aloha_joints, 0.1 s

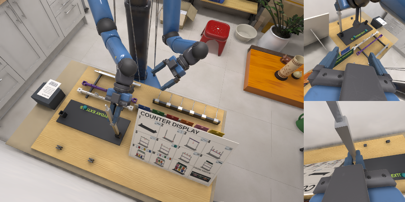R joints -34 41 65 -38 -66 47, 742 83 1101, 81 -13 -58, -16 -99 0, 13. L joints 29 9 118 60 -106 -56, 508 240 1111, 46 -69 -56, -83 -55 0, 94. Torso joints 762. Base. Camera 985 257 1763, -48 -4 -88, -18 98 5
[0.502, 0.161, 2.052, 1.041, -1.853, -0.979, 1.00, -0.598, 0.721, 1.126, -0.667, -1.145, 0.815, 0.14, 0.762, 0.000, 0.000, 0.000]

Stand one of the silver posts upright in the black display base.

[0.502, 0.161, 2.053, 1.041, -1.853, -0.979, 1.00, -0.597, 0.721, 1.111, -0.671, -1.132, 0.825, 0.01, 0.762, 0.000, 0.000, 0.000]
